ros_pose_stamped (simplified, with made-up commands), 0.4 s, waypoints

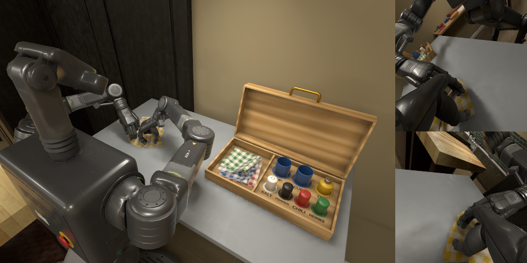R 434 201 22, 0 0 -100, -50 86 0, 32, tips 15 24 124, 23 71 126, 6 70 125, -10 40 66, -21 39 60. L 419 321 22, 0 0 -100, 28 96 0, 39, tips 15 -20 125, 23 -74 125, 6 -74 125, -10 -40 66, -21 -39 60. Base. Camera -138 -441 724, 66 43 -62, 53 -85 -1
right_pose: {position: {x: 0.4339, y: 0.2005, z: 0.0221}, orientation: {x: -0.261, y: 0.965, z: 0.001, w: 0.001}}
right_gripper: {position: 0.0319}
right_thumb: {thumb_x: 0.0151, thumb_y: 0.0237, thumb_z: 0.1243}
right_index: {index_x: 0.0233, index_y: 0.0708, index_z: 0.1255}
right_middle: {middle_x: 0.0063, middle_y: 0.0703, middle_z: 0.1250}
right_ring: {ring_x: -0.0098, ring_y: 0.0400, ring_z: 0.0662}
right_little: {little_x: -0.0214, little_y: 0.0389, little_z: 0.0600}
left_pose: {position: {x: 0.4186, y: 0.3211, z: 0.0221}, orientation: {x: -0.141, y: -0.990, z: -0.002, w: 0.001}}
left_gripper: {position: 0.0391}
left_thumb: {thumb_x: 0.0150, thumb_y: -0.0196, thumb_z: 0.1246}
left_index: {index_x: 0.0234, index_y: -0.0736, index_z: 0.1250}
left_middle: {middle_x: 0.0062, middle_y: -0.0739, middle_z: 0.1253}
left_ring: {ring_x: -0.0098, ring_y: -0.0401, ring_z: 0.0657}
left_little: {little_x: -0.0215, little_y: -0.0389, little_z: 0.0597}
base: {forward: 0.0000, left: 0.0000, turn_left: 0.000}

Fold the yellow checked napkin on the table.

right_pose: {position: {x: 0.4328, y: 0.2021, z: 0.0149}, orientation: {x: -0.263, y: 0.965, z: -0.001, w: -0.002}}
right_thumb: {thumb_x: 0.0153, thumb_y: 0.0236, thumb_z: 0.1242}
right_index: {index_x: 0.0233, index_y: 0.0702, index_z: 0.1260}
right_middle: {middle_x: 0.0060, middle_y: 0.0708, middle_z: 0.1241}
right_ring: {ring_x: -0.0099, ring_y: 0.0401, ring_z: 0.0663}
right_little: {little_x: -0.0212, little_y: 0.0388, little_z: 0.0600}
left_pose: {position: {x: 0.4186, y: 0.3218, z: 0.0147}, orientation: {x: -0.135, y: -0.991, z: 0.000, w: -0.002}}
left_gripper: {position: 0.0389}
left_thumb: {thumb_x: 0.0152, thumb_y: -0.0196, thumb_z: 0.1247}
left_index: {index_x: 0.0234, index_y: -0.0721, index_z: 0.1245}
left_middle: {middle_x: 0.0062, middle_y: -0.0731, middle_z: 0.1240}
left_ring: {ring_x: -0.0098, ring_y: -0.0409, ring_z: 0.0653}
left_little: {little_x: -0.0213, little_y: -0.0389, little_z: 0.0598}
base: {forward: 0.0003, left: -0.0001, turn_left: 0.000}
